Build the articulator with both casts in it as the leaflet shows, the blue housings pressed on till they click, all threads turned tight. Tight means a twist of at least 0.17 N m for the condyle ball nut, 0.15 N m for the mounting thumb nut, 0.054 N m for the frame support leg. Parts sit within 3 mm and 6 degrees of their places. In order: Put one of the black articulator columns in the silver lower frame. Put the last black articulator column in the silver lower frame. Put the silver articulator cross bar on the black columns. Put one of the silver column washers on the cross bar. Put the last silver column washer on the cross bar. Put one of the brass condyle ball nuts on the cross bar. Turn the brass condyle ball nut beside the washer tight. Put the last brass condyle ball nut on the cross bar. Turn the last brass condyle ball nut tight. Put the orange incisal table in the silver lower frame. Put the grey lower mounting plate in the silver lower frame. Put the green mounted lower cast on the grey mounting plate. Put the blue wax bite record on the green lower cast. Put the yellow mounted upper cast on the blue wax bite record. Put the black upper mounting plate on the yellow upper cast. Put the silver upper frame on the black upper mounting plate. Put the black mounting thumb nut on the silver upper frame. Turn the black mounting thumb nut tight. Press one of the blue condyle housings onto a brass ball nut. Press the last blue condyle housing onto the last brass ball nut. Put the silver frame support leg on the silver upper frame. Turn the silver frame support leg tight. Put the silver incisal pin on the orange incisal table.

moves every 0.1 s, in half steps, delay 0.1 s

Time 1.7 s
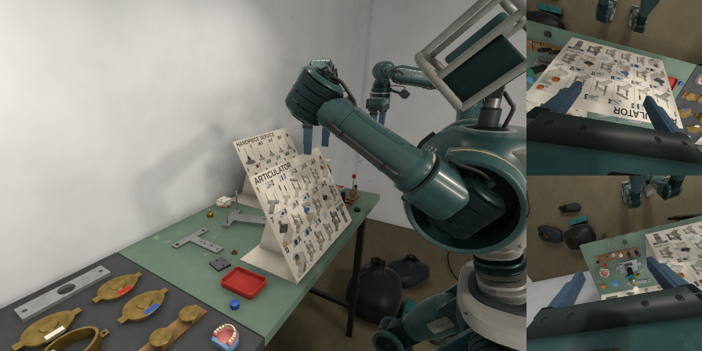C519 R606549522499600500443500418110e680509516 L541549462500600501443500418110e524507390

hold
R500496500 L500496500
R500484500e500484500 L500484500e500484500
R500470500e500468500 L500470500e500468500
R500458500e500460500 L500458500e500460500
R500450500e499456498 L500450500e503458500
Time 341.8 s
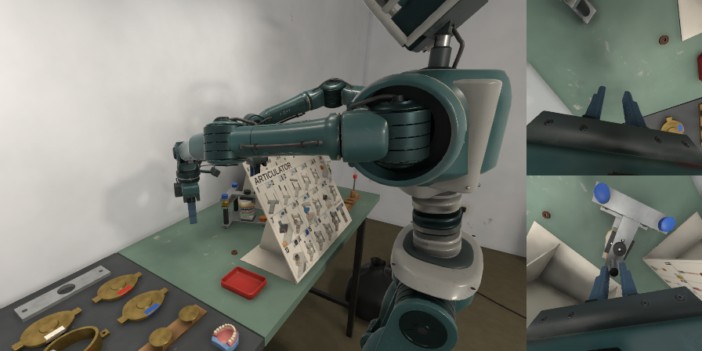C519 R494590494500600500456500590019e562513513 L445603458500600500530500405032e482530395

R500500500497398500500
R500500500497396500500
R500500500500398500500e501502502
R500500500500400500500
R500500500499398498500
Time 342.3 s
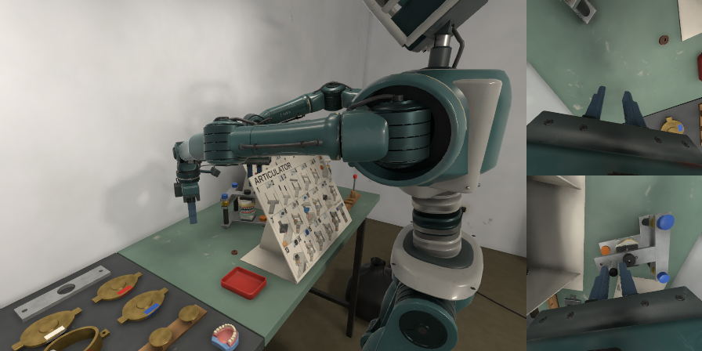C519 R494590494500600500400500503019e563515514 L445603458500600500530500405032e483530395

R500502500499398498500
R500500500499398498500
R500500500499398498500
R500500500499398498500
R500500500499398498500e503498500
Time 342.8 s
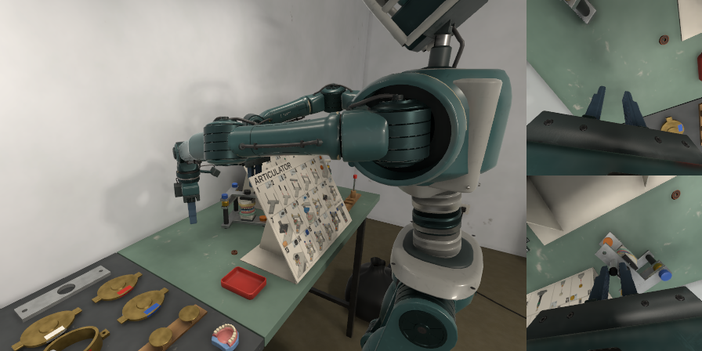C519 R494590494500600500442500419019e563518514 L445603458500600500530500405032e483530395

R500500500500404500500
R500500500500442500500
R500500500499480498500
hold
R500500500500500500481
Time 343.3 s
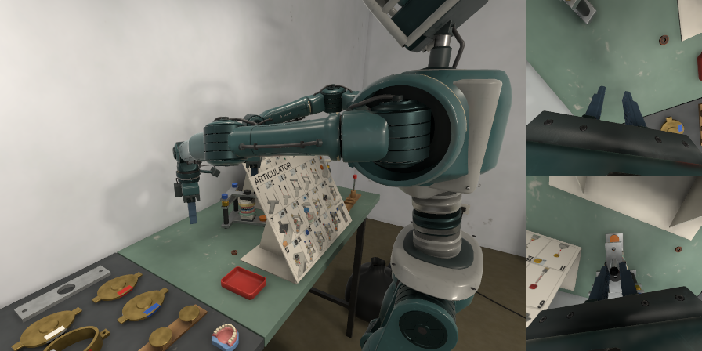C519 R494590494500600500494500400019e563517514 L445603458500600500530500405032e482530395

hold
hold
hold
R500500500500508500500
R500500500501544502500
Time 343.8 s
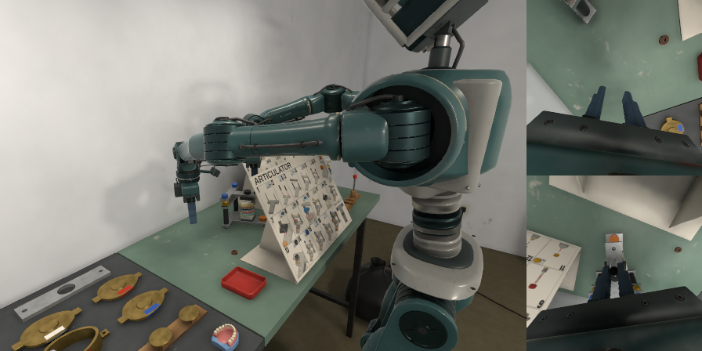C519 R494590494500600500494500400013e563517514 L445603458500600500530500405032e482530395

R500500500501582502500
R500500500501598502500
R500500500501602502500
R500500500501602502500
R500500500501602502500e498486497
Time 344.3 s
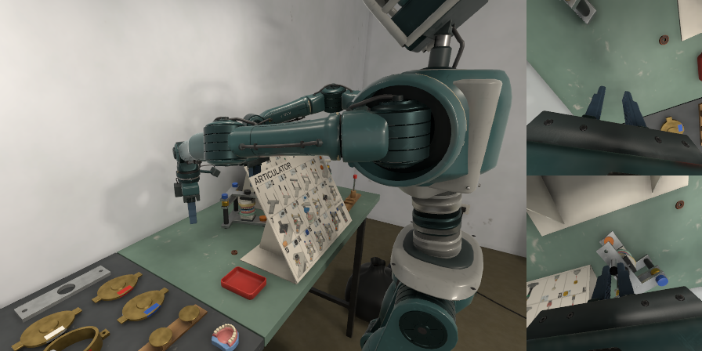C519 R494590494500600500430500429013e563517514 L445603458500600500530500405032e482530395

R499500498501602502500
R499500498503602500500
R498500501501602502500
R498502501501604502500
R497502500501602502500
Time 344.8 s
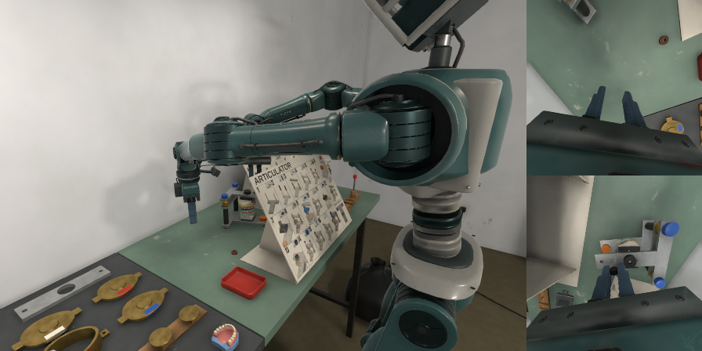C519 R494590494500600500402500519013e563514514 L445603458500600500530500405032e483530395

R496500498501602502500
R496500498501604502500
R496500498501602502500e494486492
R496500501501600502500
R494500499501602502500
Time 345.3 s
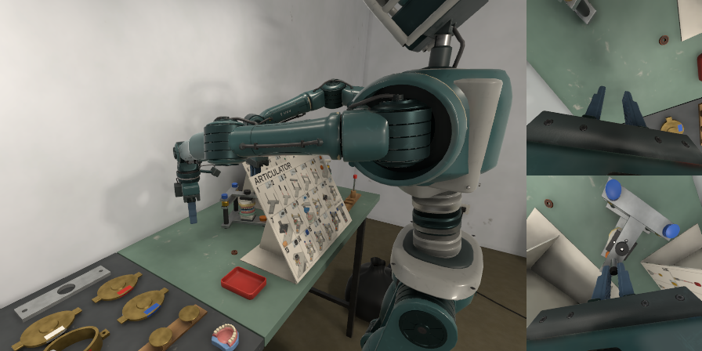C519 R494590494500600500461501592013e562512513 L445603458500600500530500405032e483530395

R496502501503604500500
R496502501504602502500
R496502501504602502500
R497502502501602502500
R497502502501602502500
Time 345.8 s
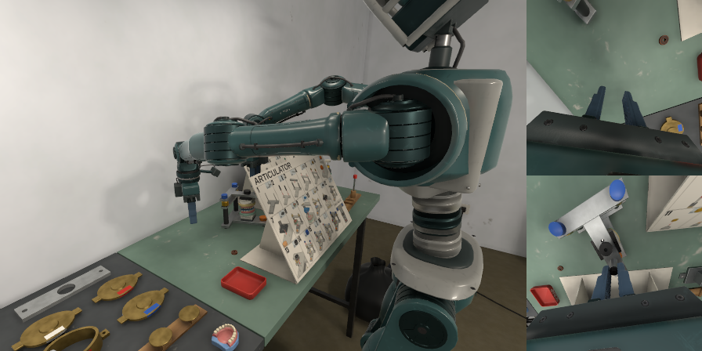C519 R494590494501600500555500583013e562510512 L445603458500600500530500405032e482530395

R497500502504604502500e494482489
R497500502503602500500
R497500502503602500500
R498500504503602500500
R498500504503602500500
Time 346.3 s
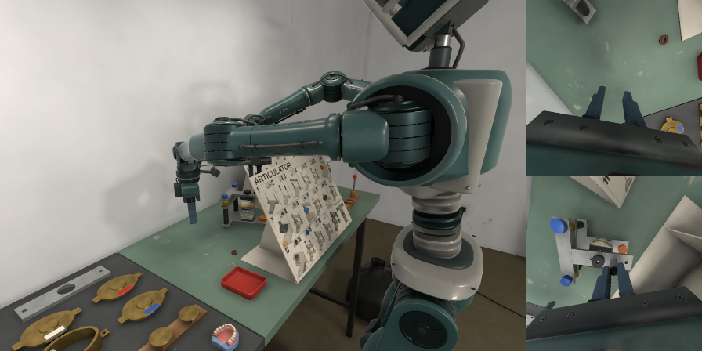C519 R494590493500600499600500491013e561506509 L445603458500600500530500405032e482530395

R498500504503602500500
R500500503503596500500
R500500503503560500500e496484488
hold
R498500501500502500500
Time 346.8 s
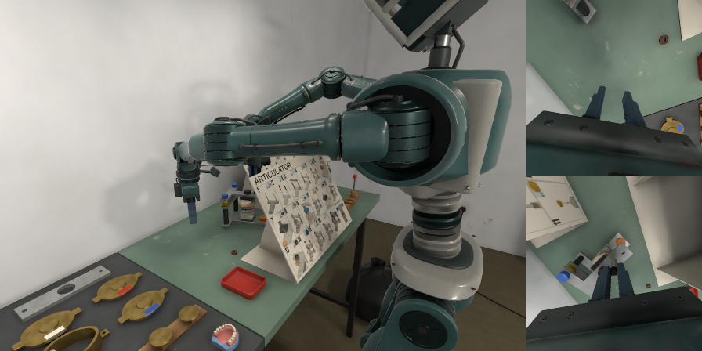C519 R494590494500600500566500425013e560503507 L445603458500600500530500405032e482530395

hold
hold
R498500501500500500510
R498500501500500500506
R502502499500492500500
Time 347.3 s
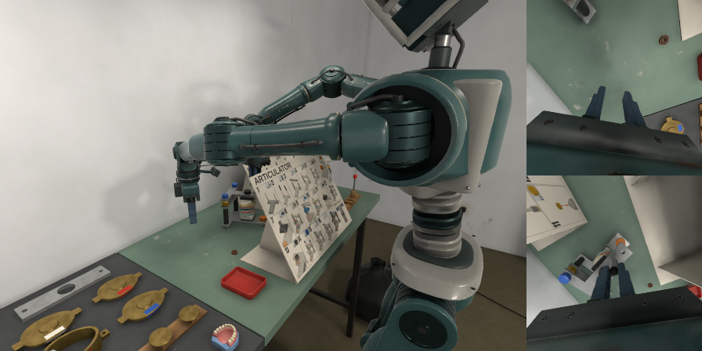C519 R494590494500600500566500425019e560503507 L445603458500600500530500405032e482530395

R502500499500456500500
R500500500500418500500
R500500500499400498500
R500502500499398498500
R500500500497398500500
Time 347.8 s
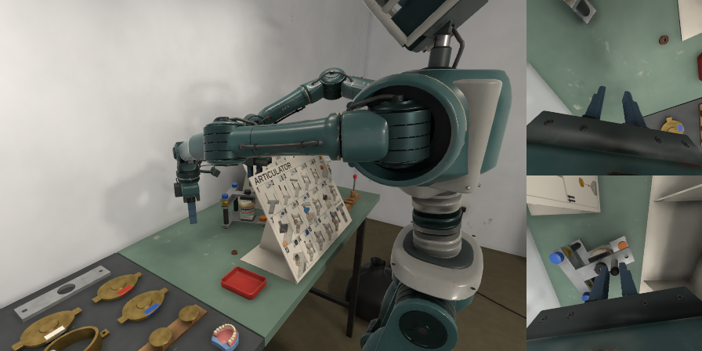C519 R494590494500600500597500478019e561506509 L445603458500600500530500405032e482530395

R502500499499398498500
R500500500500398500500
R500500500497398500500
R500500500499398498500
R498500501500398500500
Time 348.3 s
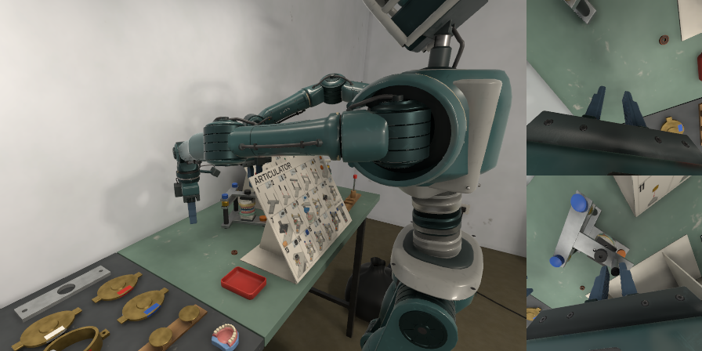C519 R494590494500600500573500569019e562510511 L445603458500600500530500405032e482530395

R500500500499398498500
R500500500499398498500e501504502
R500500500497398500500
R499500498497398500500
R500500500500398500500
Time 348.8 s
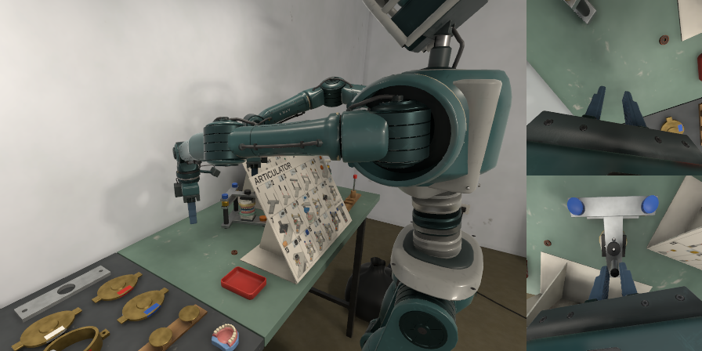C519 R494590494500600500493500600019e562511512 L445603458500600500530500405032e482530395

R500500500500398500500
R500500500499398498500
R500500500499398498500
R500500500499398498500
R500502500499398498500
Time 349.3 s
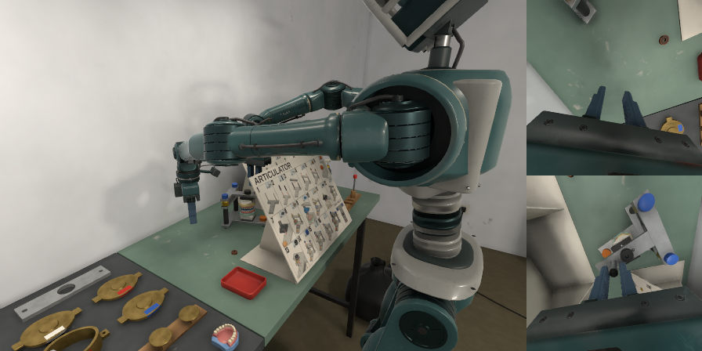C519 R494590494500600500409500541019e563515513 L445603458500600500530500405032e482530395

R500500500499398498500e500502500
R500500500497398500500
R500500500497398500500
R500500500499398498500
R500500500500398500500
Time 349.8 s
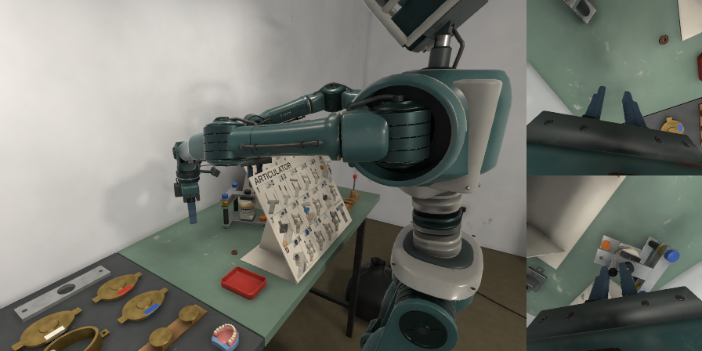C519 R494590494500600500415500447019e563517514 L445603458500600500530500405032e482530395

R500500500500398500500
R500500500499398498500
R500500500499404498500
R500500500500442500500
R500500500500480500500
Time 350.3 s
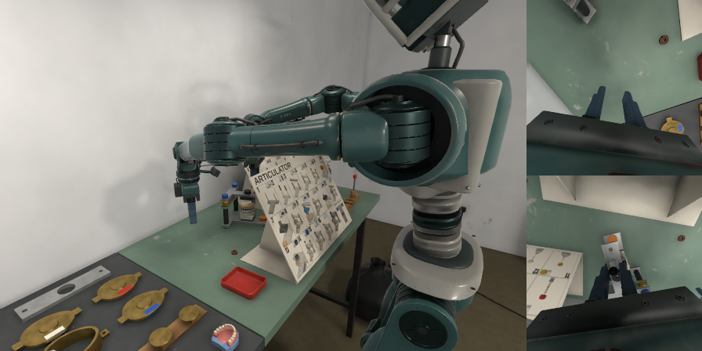C519 R494590494500600500490500400019e564518515 L445603458500600500530500405032e482530395

hold
R499500498500500500481
hold
R500500500
hold
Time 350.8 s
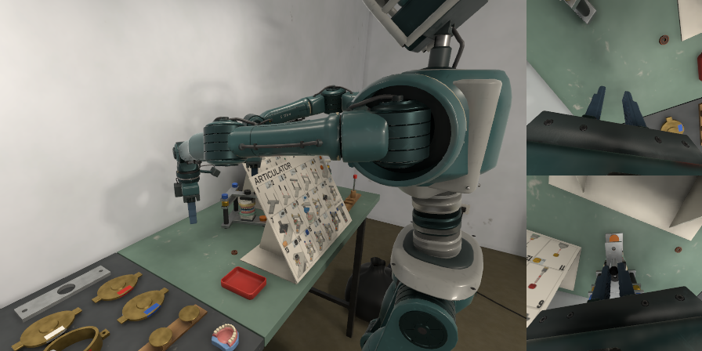C519 R494590494500600500494500400014e563518514 L445603458500600500530500405032e482530395

R500500500500508500500
R500500500500544500500e498490497
R500500500500582500500
R500500500501600502500
R500500500501602502500
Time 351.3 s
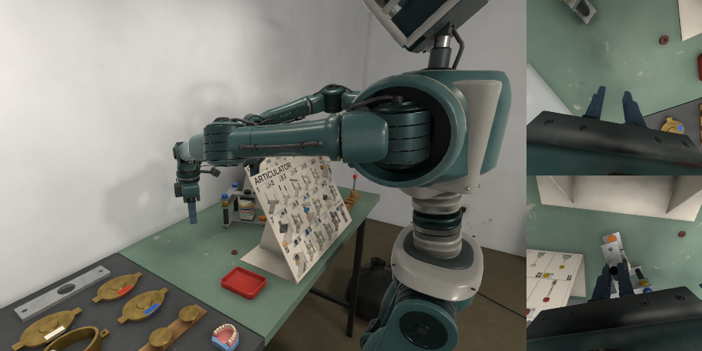C519 R494590494500600500462500407013e563517514 L445603458500600500530500405032e482530395

R500500500501602502500
R500500500501602502500
R500500500501602502500
R498500501501604502500
R497500500502602499500e494490492
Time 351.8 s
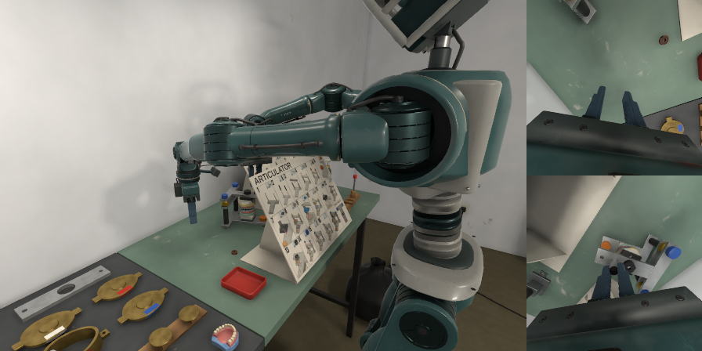C519 R494590494500600500402500480013e563516514 L445603458500600500530500405032e482530395

R497500500502600499500
R497502500501602502500
R497502500502604503500
R496502498501602502500
R496500498501602502500e494484492
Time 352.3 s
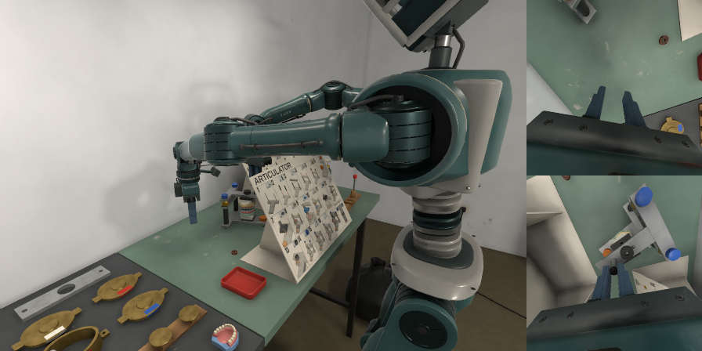C519 R494590494501600500437501577013e563514513 L445603458500600500530500405032e482530395

R496502498502602503500
R494502499504602502500
R496502501501602502500
R496502501501602502500
R496502501504602502500
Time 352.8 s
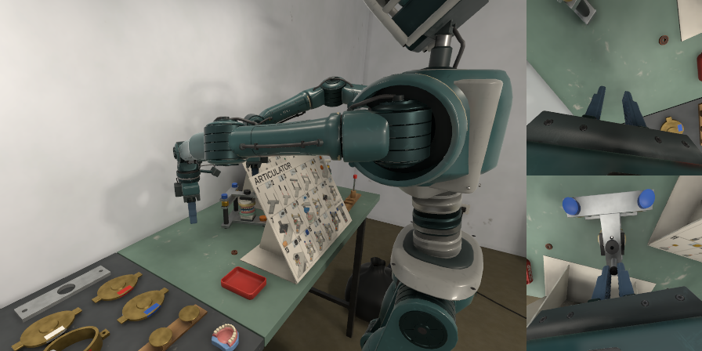C519 R494590494501600499519501598013e562511512 L445603458500600500530500405032e482530395

R494502502504602502500
R497502502503602500500
R497502502501602502500
R497502502503602500500
R497500505503604500500e492482486
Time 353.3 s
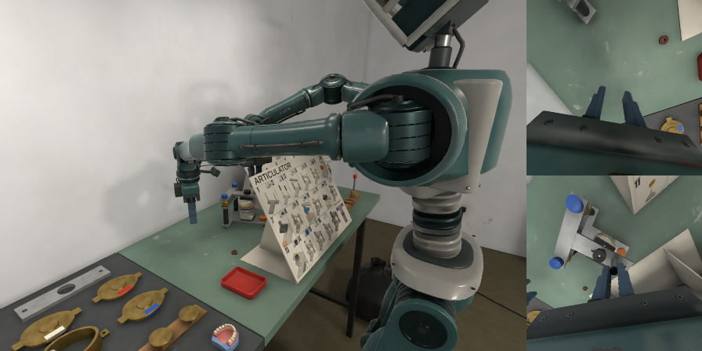C519 R494590493500600499596500529013e561508511 L445603458500600500530500405032e482530395

R498502504503602500500
R498502504503602500500
R498502504503602500500
R500500503503594500500
R500500503503558500500
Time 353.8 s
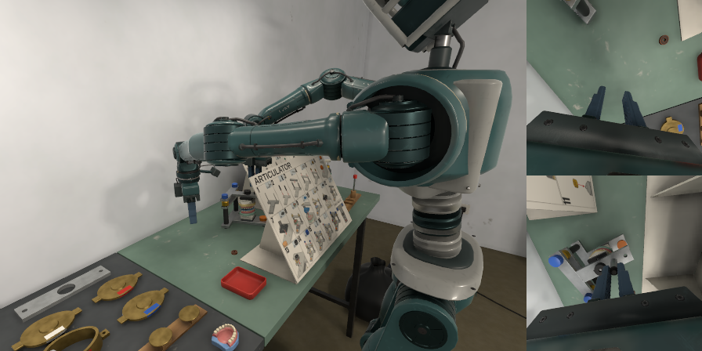C519 R494590494500600499583499445013e560504508 L445603458500600500530500405032e482530395

R500500503502520499500
hold
hold
R500502500501500502510
R500502500501500502506
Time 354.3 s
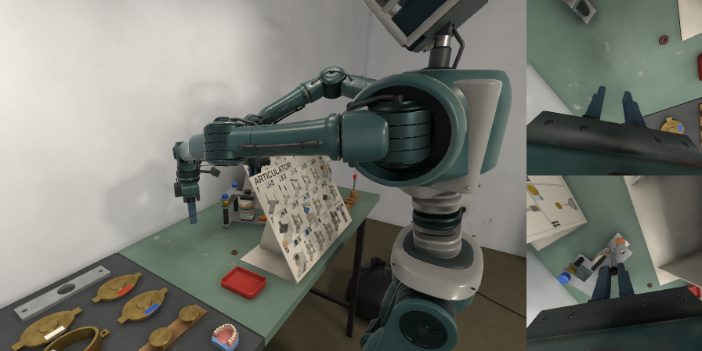C519 R494590494500600500566500425013e560503507 L445603458500600500530500405032e482530395

hold
hold
R500500500500492500500
R500500500499454498500
R500500500499414498500
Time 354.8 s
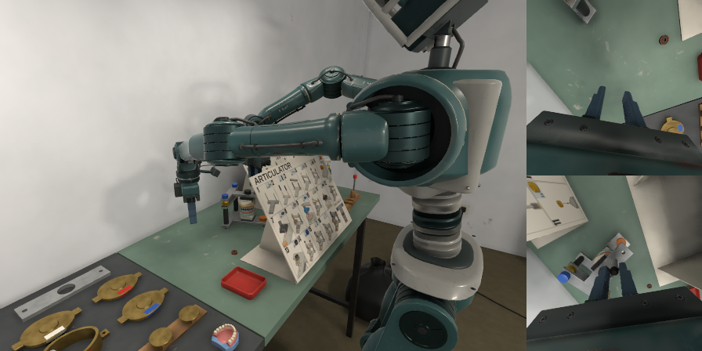C519 R494590494500600500577500436019e560504508 L445603458500600500530500405032e482530395

R500500500499398498500
R500500500499394498500
R500500500500394500500
R500500500498394501500
R500500500497392500500
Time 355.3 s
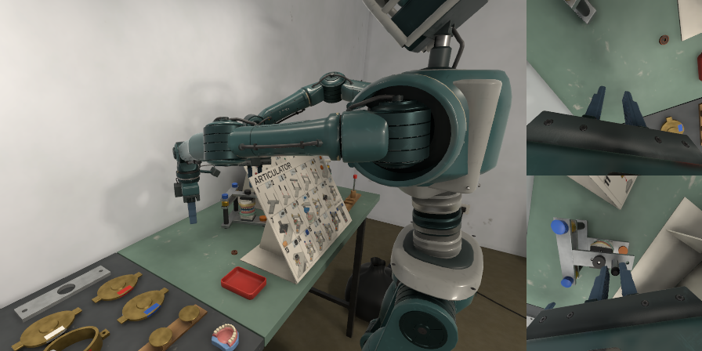C519 R494590494500600500598500521019e561507510 L445603458500600500530500405032e482530395

R500500500499394498500
R500500500499394498500
R500500500499392498500e501504502
R500500500500394500500
R499500498498394501500
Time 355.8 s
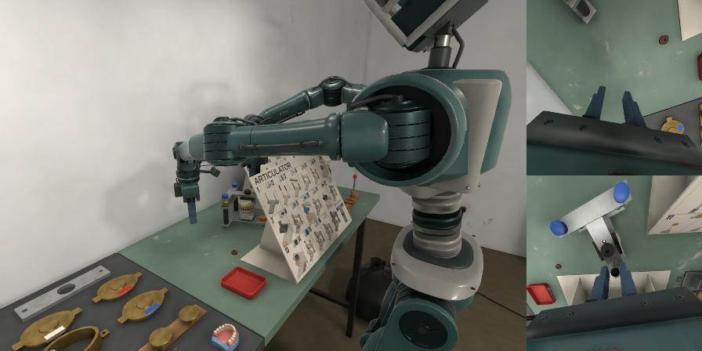C519 R494590494500600500523500597019e562511512 L445603458500600500530500405032e482530395

R500502500499392498500
R498500501499392498500
R500500500499394498500
R500500500499394498500
R500500500497394500500
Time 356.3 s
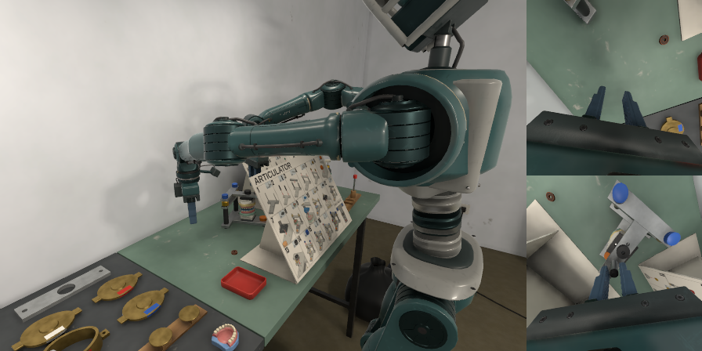C519 R494590494500600500428500570019e562514513 L445603458500600500530500405032e482530395

R500500500497394500500
R502500499499392498500
R500500500500402500481e500500500
R500500500500438500500
R500498500500486500500
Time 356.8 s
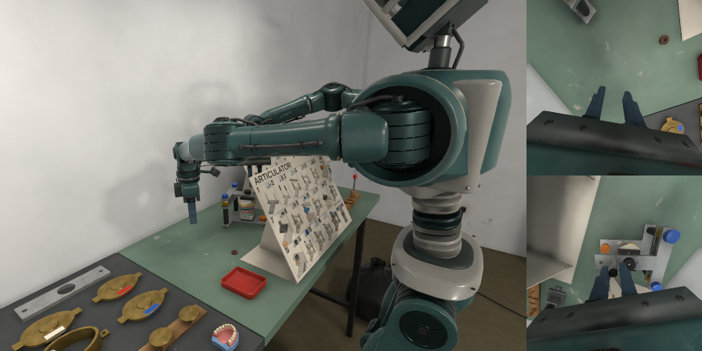C519 R494591494500600500400500493015e563516514 L445603458500600500530500405032e482530395

R498500501500542500500
R498500501500584500500
R498500501501600502500
R498500501501602502500
R498500501501602502500
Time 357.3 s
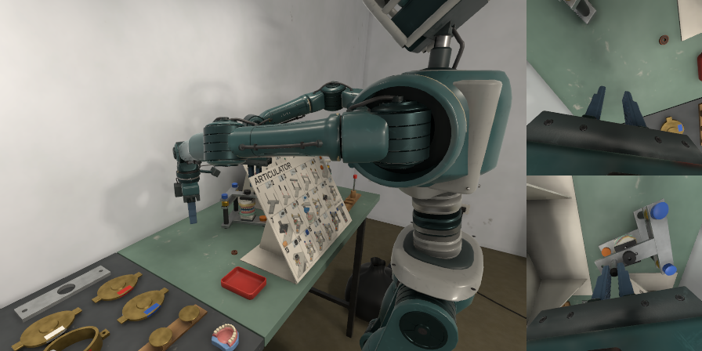C519 R494591494500600499413501549013e563515513 L445603458500600500530500405032e482530395

R498500501503604500500
R498498501503604500500e495486494
R498500501503602500500
R498500501503602500500
R500500500504604502500
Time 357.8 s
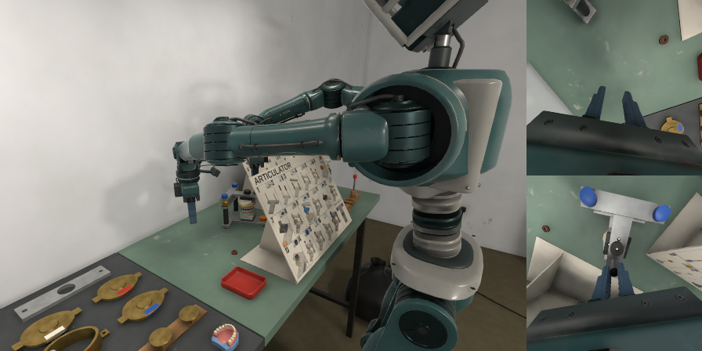C519 R494591494501600499493501600013e562513513 L445603458500600500530500405032e482530395

R500500500504604502500
R498500501501602502500e498484494
R498500501501602502500
R498500501503602500500
R500500500503604500500
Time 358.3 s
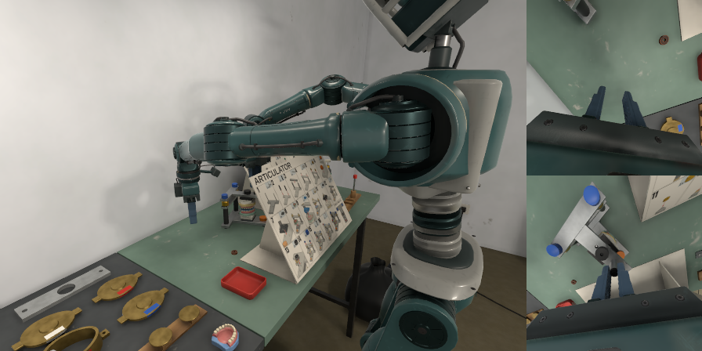C519 R494591494500600499585501553013e562509511 L445603458500600500530500405032e482530395

R500500500503604500500
R500500500502604499500
R499500498500604500500
R498500501501604502500
R497500500503600500500
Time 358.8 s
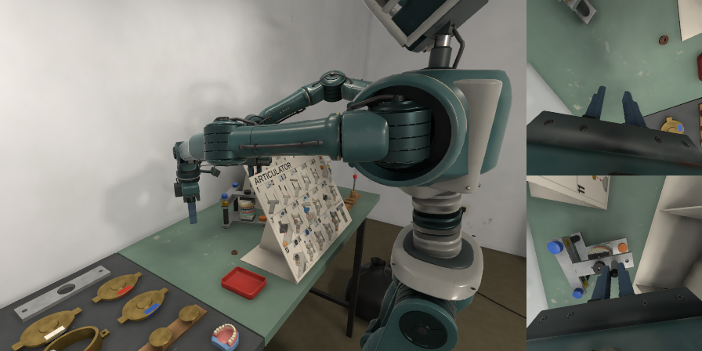C519 R494591494500600500594500467013e561506510 L445603458500600500530500405032e482530395

R497500500500576500500e493486488
R496500501501548502500
R497500502501524502500
hold
R498500501500504500500
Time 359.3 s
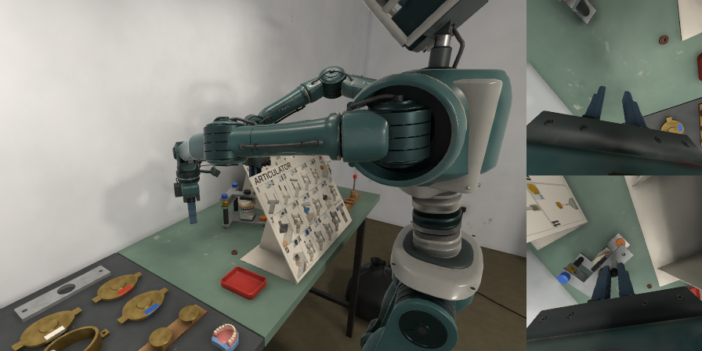C519 R494591494500600500567500426013e560503508 L445603458500600500530500405032e482530395

hold
hold
R498500501500500500510
R498500501500500500509
hold
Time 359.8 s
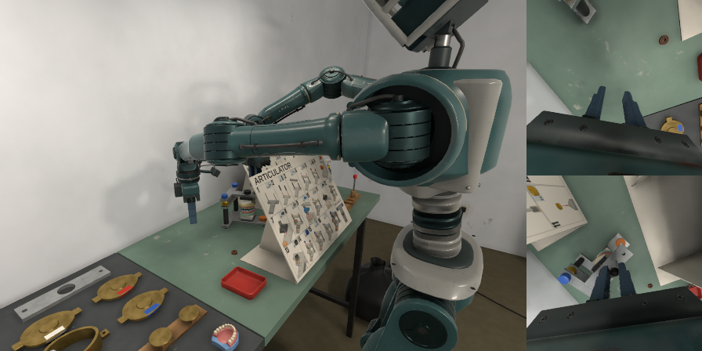C519 R494590494500600500566500425022e560503507 L445603458500600500530500405032e482530395

hold
hold
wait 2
R500480500
R502458506500500500507
R518444529500498500500
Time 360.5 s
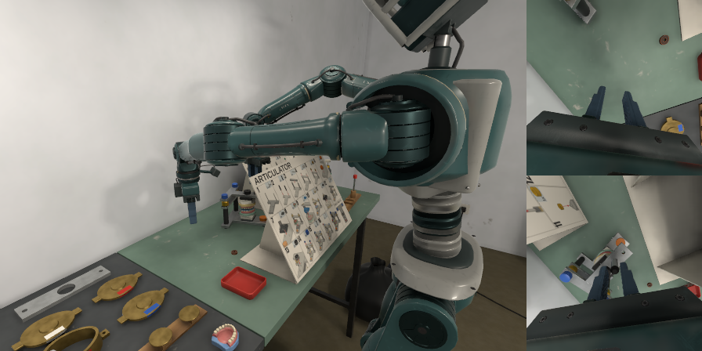C519 R494587494500600500566500425022e560502508 L445603458500600500530500405032e482530395

R537444553500496500500
R556450573500494500500
R569460583500494500500
R579470583500494500500
R586478582499494498500e594498560
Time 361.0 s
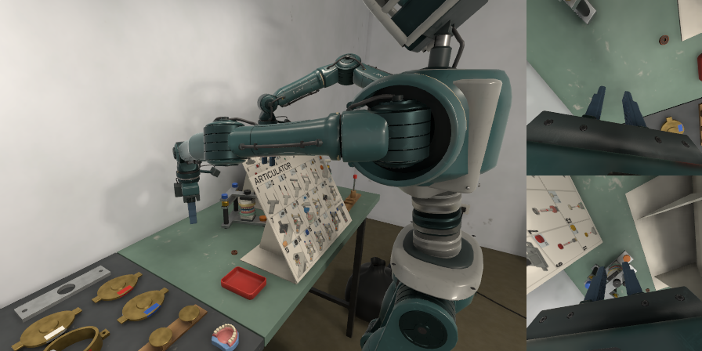C519 R510574514500600501570501428029e580492521 L445603458500600500530500405032e482530395

R591482576499494498500e599508557
R596486572499494498500e605518552
R596490566500494500500e608520542
R601494563502492499500e610532535
R607498558500492497500
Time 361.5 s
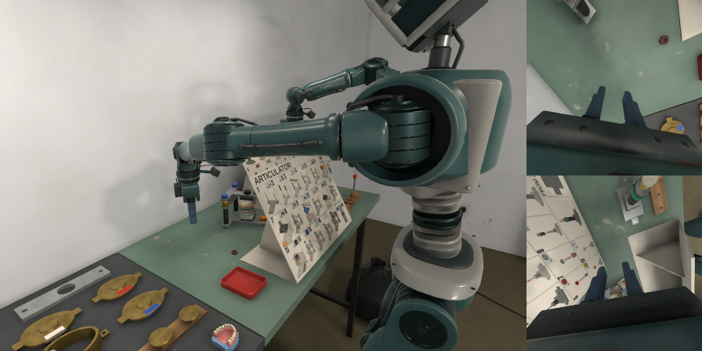C519 R534570531499600500574500432029e604495533 L445603458500600500530500405032e482530395

R608502552499494498500e615540516
R607506545500494500500e613548507
R614510540500494497500
R614516534500494497500
R614524527500492500500
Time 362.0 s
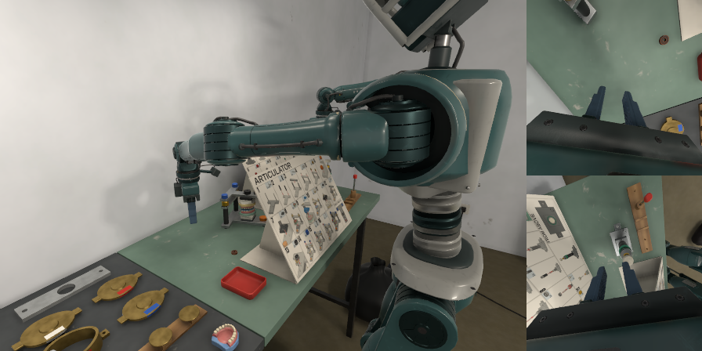C519 R569572544500600500578500438029e642510534 L445603458500600500530500405032e482530395

R610534520500492500500
R608544514499494498500
R597560507499496498500
R578570502
R546562499500498497500
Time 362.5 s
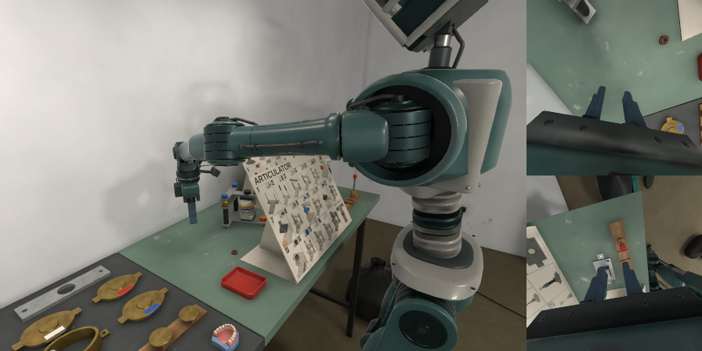C519 R596586547499600500582500442029e667525523 L445603458500600500530500405032e482530395

R516546500
R503528500500500500500
R500514500
hold
hold
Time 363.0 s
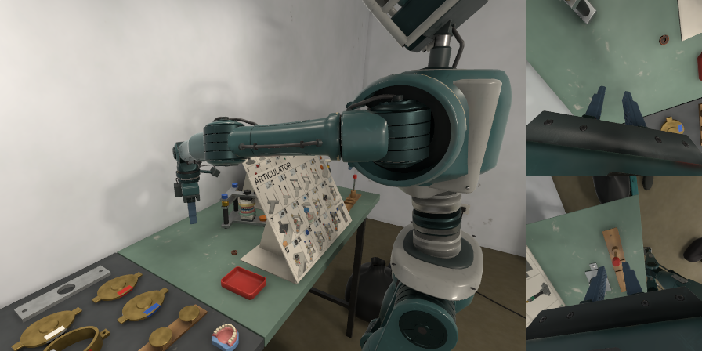C519 R598593547500600500582500443029e667526522 L445603458500600500530500405032e482530395

hold
R503512498498500504500
R508524497495498507500
R506526498497500505500
R502524499
R500520500e495488507
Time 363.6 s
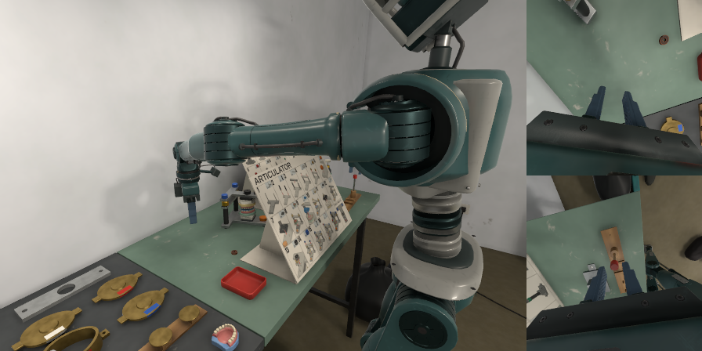C519 R599597547497600498582502443029e669526521 L445603458500600500530500405032e482530395

R500516500
R500510500
hold
R500500500
R500500500500498500471
hold
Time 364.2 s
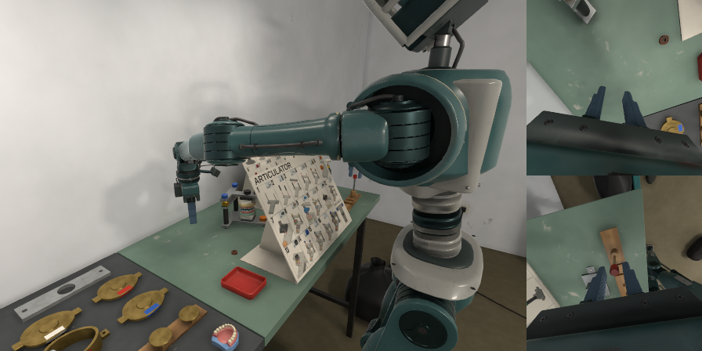C519 R599601547496600498582502443029e668524522 L445603458500600500530500405032e482530395

hold
hold
hold
hold
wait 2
R500480500
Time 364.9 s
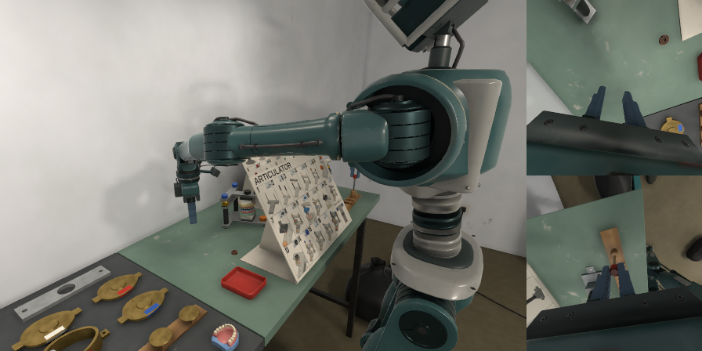C519 R599601547496600498582502443014e668524522 L445603458500600500530500405032e482530395

R500458500
R500446500
R500438500
R500418500
R499398498
